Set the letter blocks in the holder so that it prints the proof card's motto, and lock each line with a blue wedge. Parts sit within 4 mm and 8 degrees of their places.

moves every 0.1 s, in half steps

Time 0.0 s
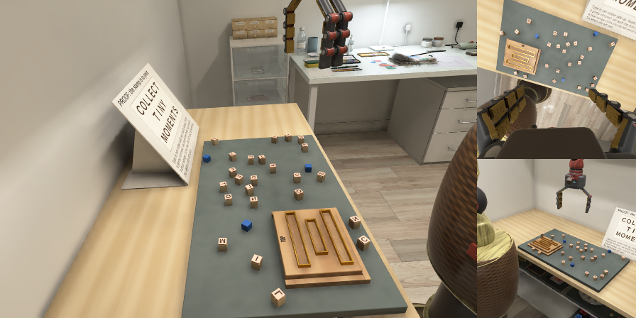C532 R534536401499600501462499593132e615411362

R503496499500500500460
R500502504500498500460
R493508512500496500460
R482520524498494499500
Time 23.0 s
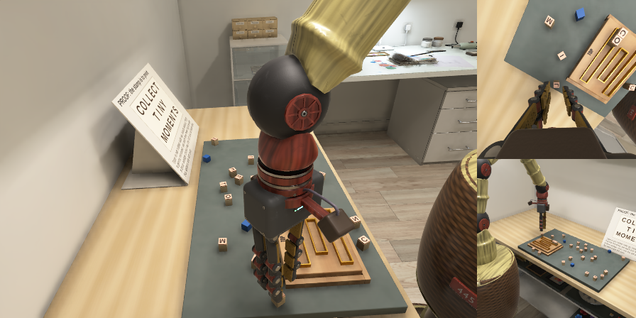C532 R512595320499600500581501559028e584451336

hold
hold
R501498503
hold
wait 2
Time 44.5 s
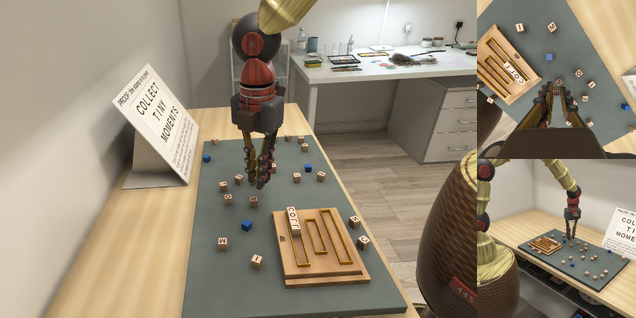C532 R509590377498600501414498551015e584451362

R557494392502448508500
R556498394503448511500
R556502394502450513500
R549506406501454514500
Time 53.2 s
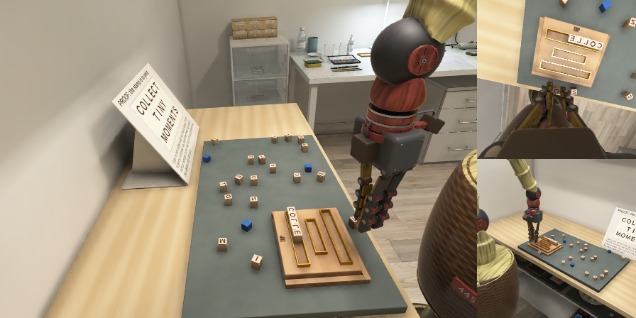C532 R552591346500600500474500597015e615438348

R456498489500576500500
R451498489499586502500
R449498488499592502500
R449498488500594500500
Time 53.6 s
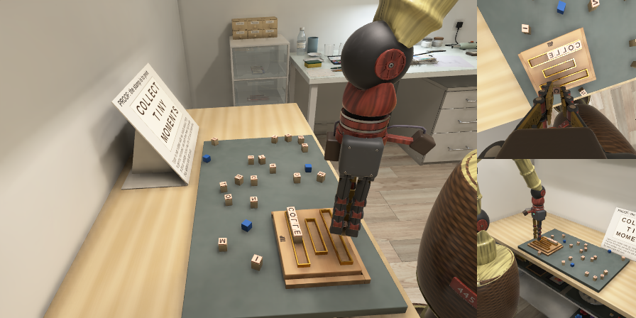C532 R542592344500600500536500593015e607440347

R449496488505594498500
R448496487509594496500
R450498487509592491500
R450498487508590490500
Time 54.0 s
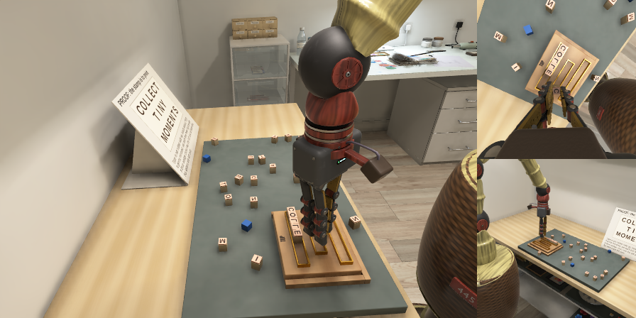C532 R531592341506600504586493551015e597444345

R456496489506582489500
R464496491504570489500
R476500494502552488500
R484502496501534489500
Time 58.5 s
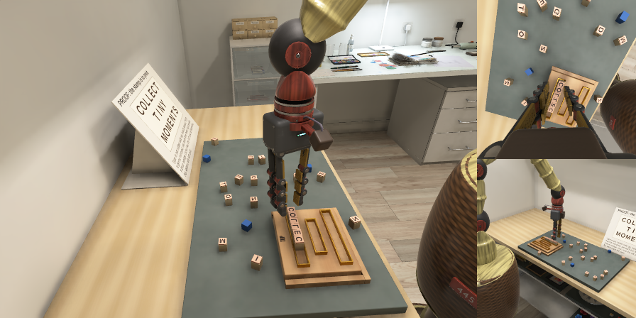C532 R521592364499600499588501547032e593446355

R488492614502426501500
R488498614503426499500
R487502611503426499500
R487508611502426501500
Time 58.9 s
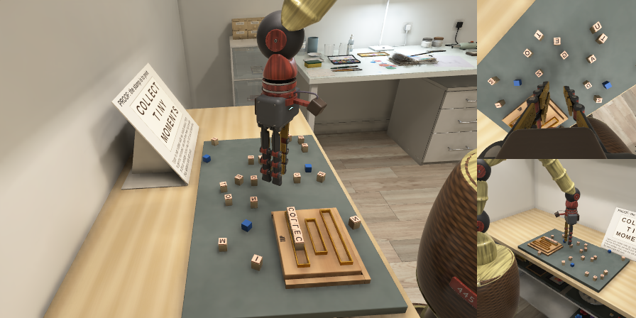C532 R518591388499600499552501585032e589449366

R487512611502426501500
R487516611502426501500
R488518610502428501500
R489518599502436501500
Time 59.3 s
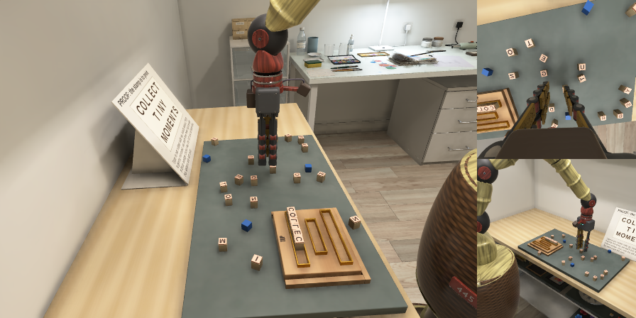C532 R515595411500600499502501600032e584455378

R491516584504446502500
R493512558504460502500
R498508538504472500500
R499502518503486499500
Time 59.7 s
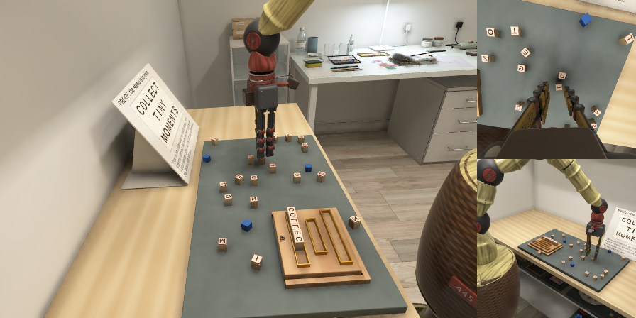C532 R513598425500600500472500596032e581460385

hold
hold
hold
R503498499
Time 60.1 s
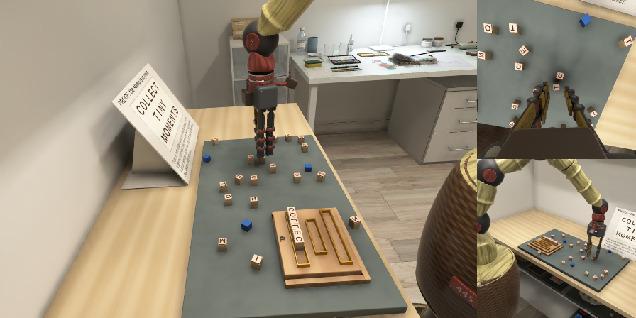C532 R513598426500600500470500595032e581460386

hold
hold
hold
R504502497500504500500
R504510497500506500500
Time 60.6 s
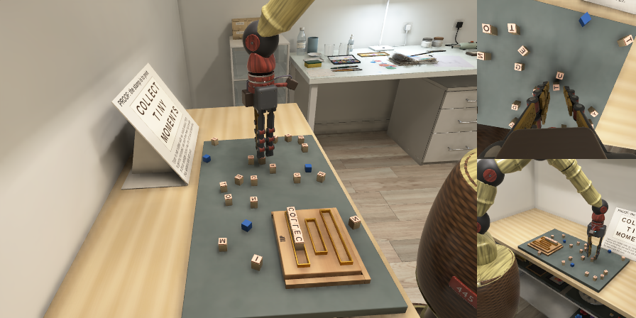C532 R513599426500600500472500596032e581460386

R503522499
R503528499501502503500
R503524499
R503512499
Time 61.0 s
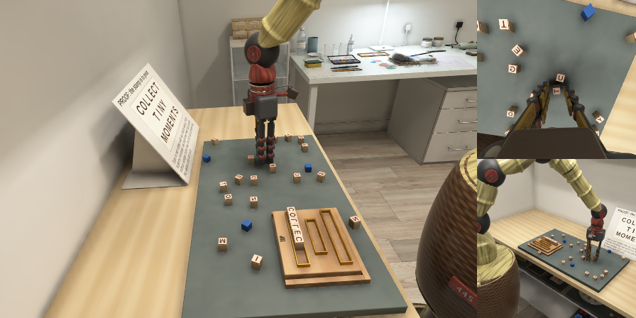C532 R513605426499600500473499596032e579463387

R503500499500500500500
R503496499
hold
R503496499500500500468
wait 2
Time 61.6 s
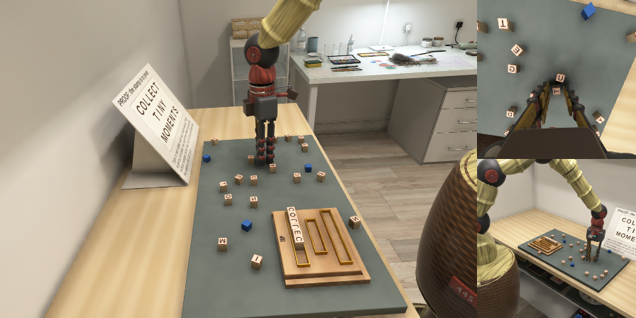C532 R513605426500600500473500596032e579463387

hold
hold
hold
hold
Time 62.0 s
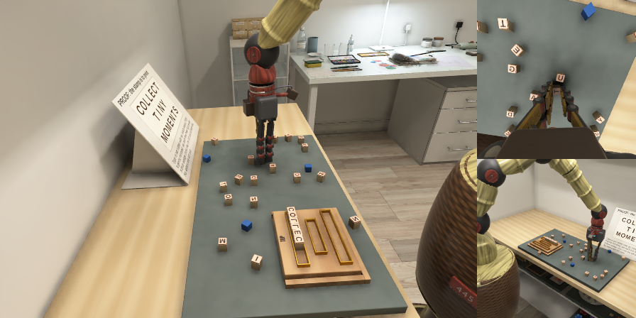C532 R513605426500600500473500596015e579463387

hold
hold
hold
hold
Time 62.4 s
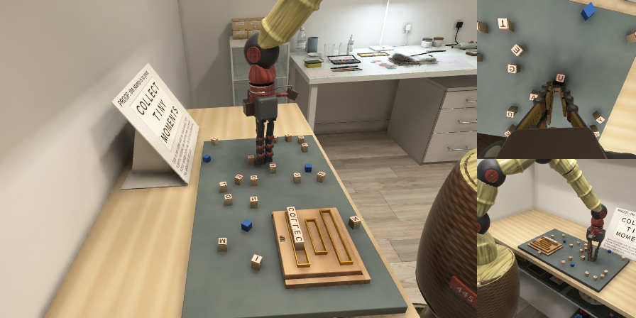C532 R513605426500600500473500596015e579463387

hold
hold
hold
R501496498
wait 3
R503470499
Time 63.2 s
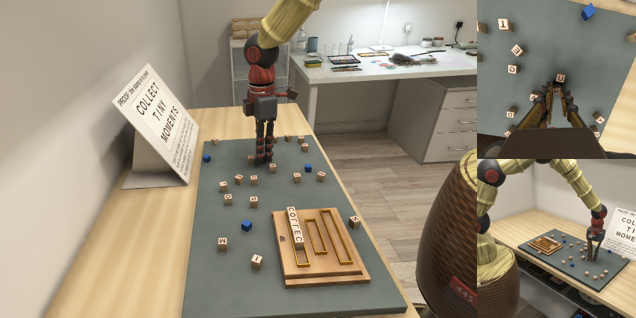C532 R513605426500600500473500596015e578463387

R504448497500502500500
R503450486500508500500
R508474465500518500500
R507484442500532500500
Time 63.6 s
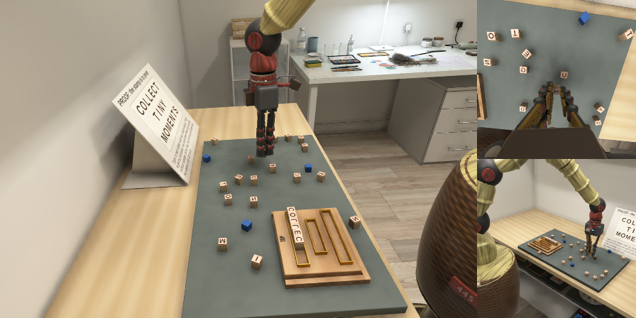C532 R513597421499600501482499598015e582458384

R509480421500546500500
R515474399500558500500
R516470383498566499500
R515472376498570499500
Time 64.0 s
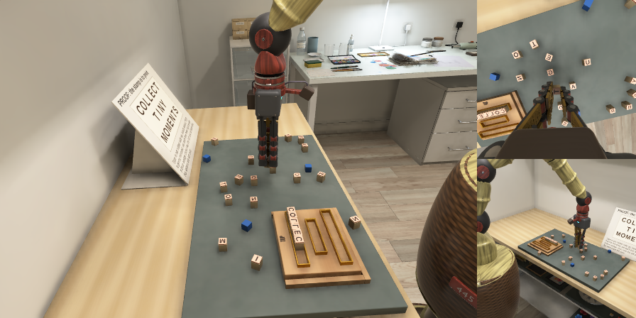C532 R516592400499600501525499597015e586452373

R515478376498572499500
R515484376497572501500
R515488376497572501500
R516494374502572496500
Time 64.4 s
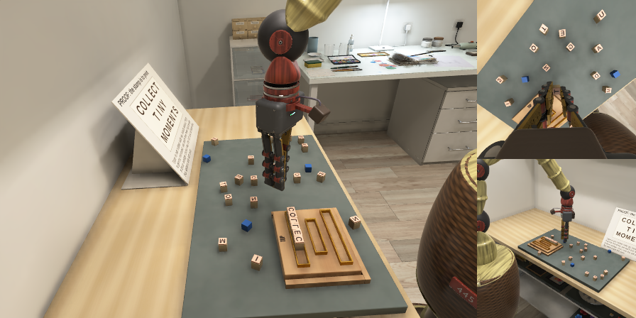C532 R518590374499600501569500572015e591447360

R515498376505574491500
R515502376504574489500
R514504378504570489500
R515506390502564488500
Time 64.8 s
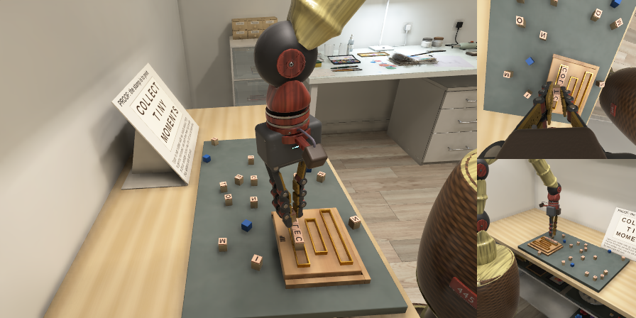C532 R521591348508600504595491529015e590447349

R514506407500554487500
R510504432499540486500
R506504455499528486500
R503502479
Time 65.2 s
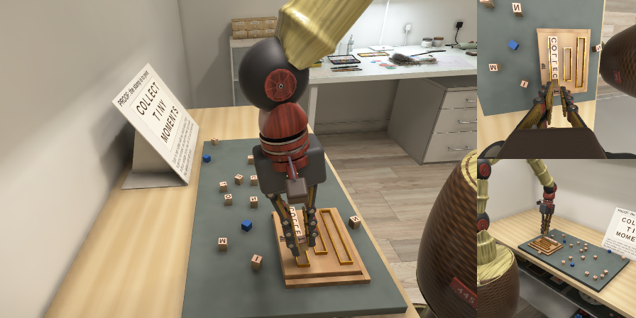C532 R523593335519598501598481502015e584450343

R501500494499504497500
hold
hold
hold
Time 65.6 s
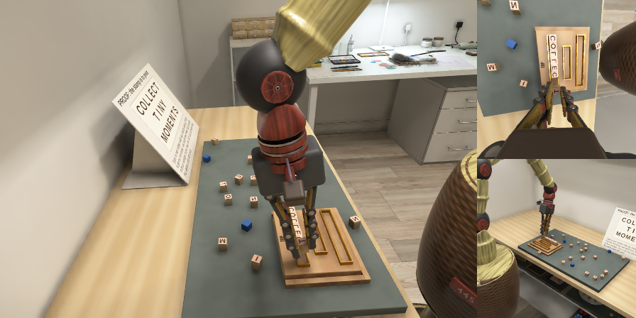C532 R523593335519598501598481502015e584451343

hold
hold
R502498501
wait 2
R500510509
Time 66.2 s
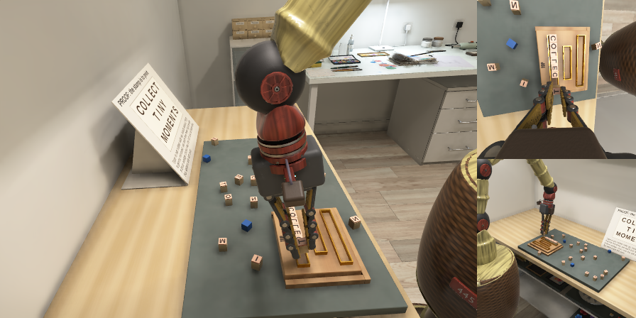C532 R523593335519598501598481502015e583451343

R499520518500502500500
R500522516
R501514510
R502510505
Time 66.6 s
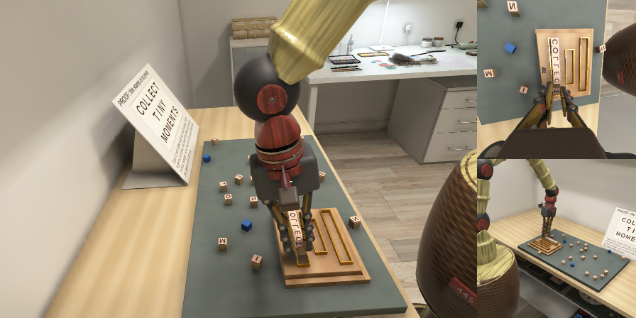C532 R522597338519598500598481501015e581453344

R504508502501500503500
R505506503500500512500
R506504501500500521500
R507502504500500525500
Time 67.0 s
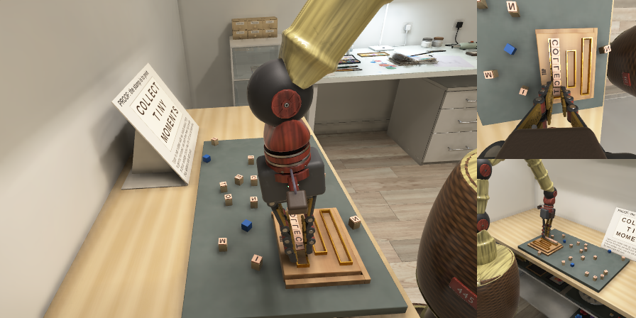C532 R523599338512599501599488501015e584452344

R507500504499500522500
R506500506498500517500
R504500505500500509500
hold
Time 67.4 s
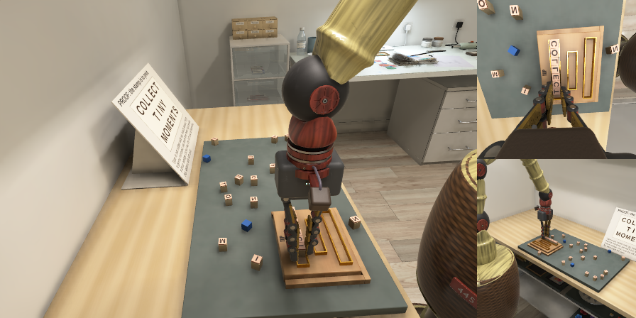C532 R524600339499600500600501502015e590449345

hold
R501500503500500500510
R503500504500500500508
hold
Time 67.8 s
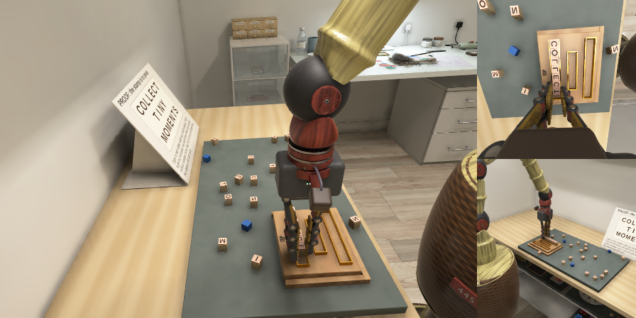C532 R524600339499600500600501502015e590449345

hold
hold
R502498501
R503492499
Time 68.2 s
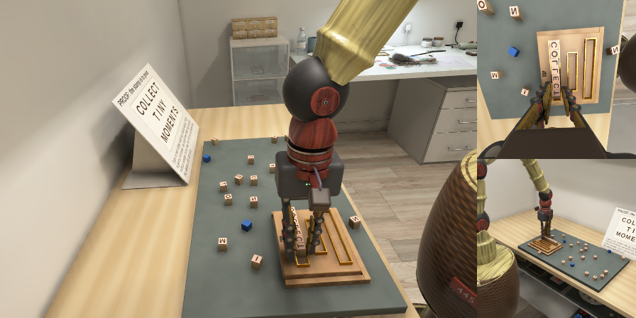C532 R524600339499600500600501502023e589449345

R503476499
R501460503500500500509
R491464509500508500500
R481480517500516500500
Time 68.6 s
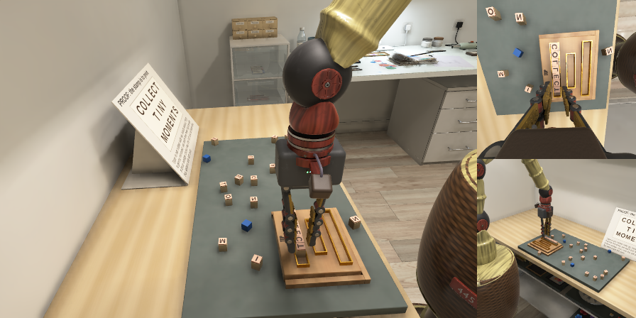C532 R523594340499600500600501500023e593447345

R467494532500528500500
R452498547500540500500
R438498559500552500500
R430496565500558500500
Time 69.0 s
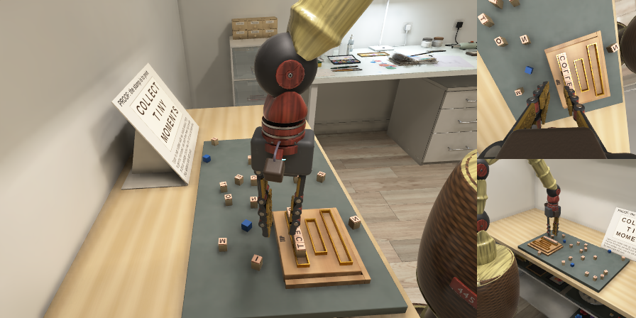C532 R513594349499600500596501473032e587449349

R435496560502554501500
R444500552501546503500
R461514538501534503500
R477526526502522501500
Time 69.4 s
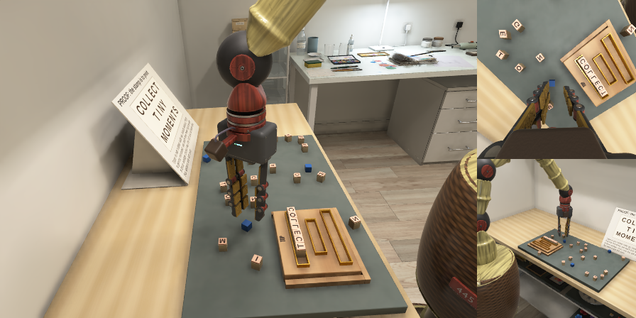C532 R501595360499600500581500442032e578454354

R490522510502512501500
R496506503
hold
hold
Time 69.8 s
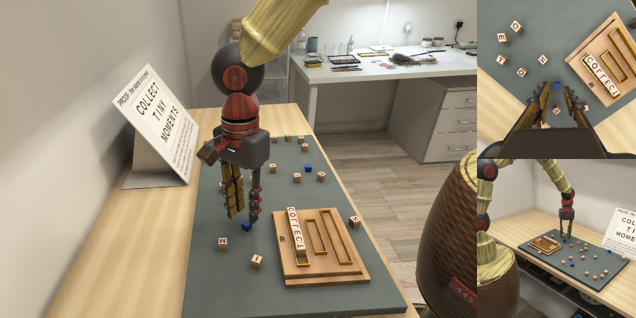C532 R499598362499600500578501438032e576457355

hold
hold
R502496496
hold
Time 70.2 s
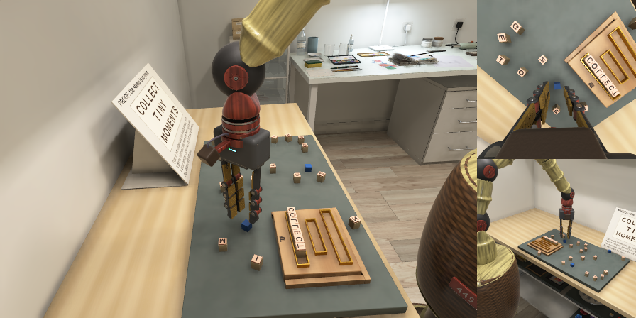C532 R499598362499600500578501438032e576457355

R504496497
hold
hold
hold
R503502499
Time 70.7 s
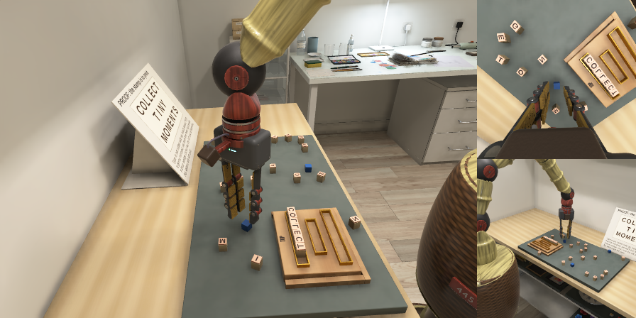C532 R499598361499600500578501438032e576457355

R504510500500502500500
R504522500
R503528499
R503522499
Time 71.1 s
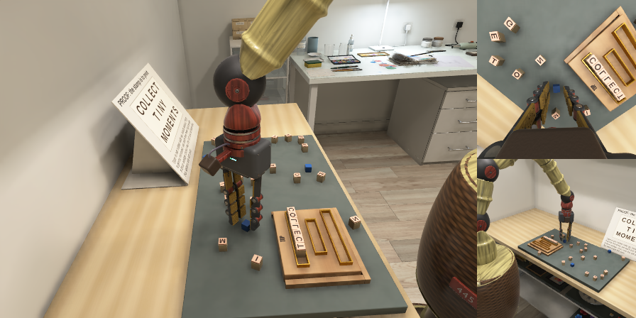C532 R500604361499600500578501437032e574459355

R503510499
R503500499
hold
R503496499500500500468
hold
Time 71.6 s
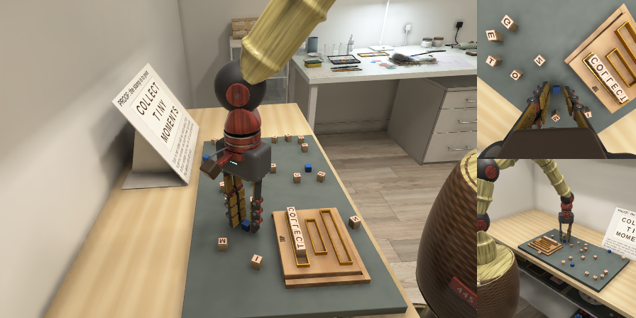C532 R500605361499600500578501437032e573460355

hold
hold
hold
hold
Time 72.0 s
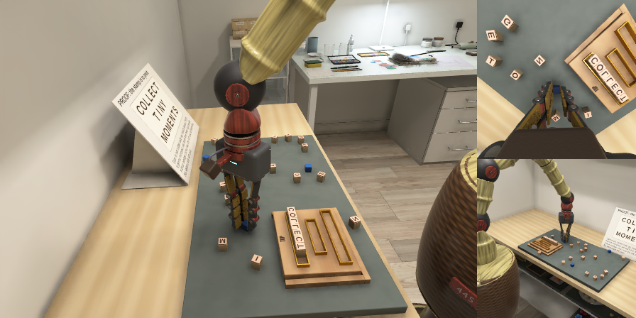C532 R500605361499600500578501437016e573460355

hold
hold
hold
hold
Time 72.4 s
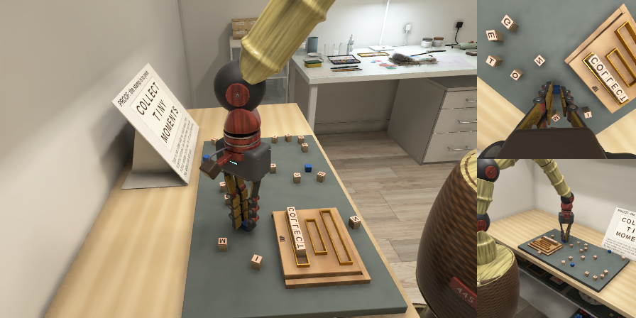C532 R500605361499600500578501437015e573460355

hold
hold
R503472499
R505448496
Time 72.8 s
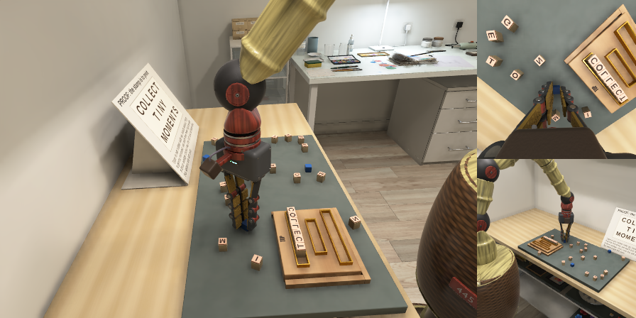C532 R500604361499600500578501437015e574459355

R509430487502492501500
R522436473500484500500
R534458455496472495500
R548484437494460490500
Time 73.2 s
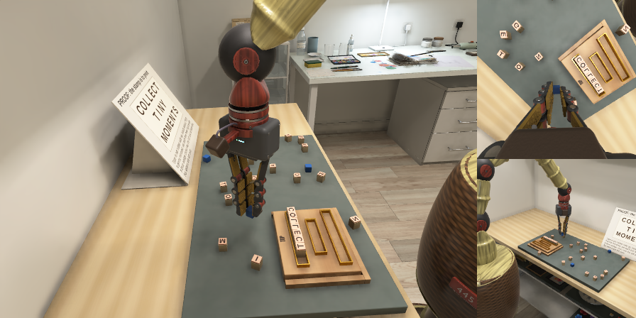C532 R504591356499600500584500446015e582452352

R560498419494448485500
R568498409494440485500
R565496415496444486500
R558496427496452486500
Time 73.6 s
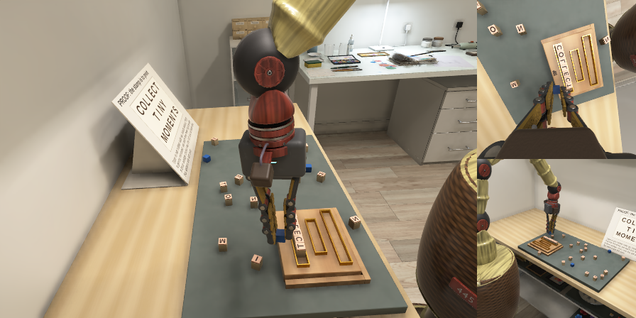C532 R516591339509600499598491483015e585450345

R545500447497464485500
R530504466497476485500
R513504484499488490500
hold
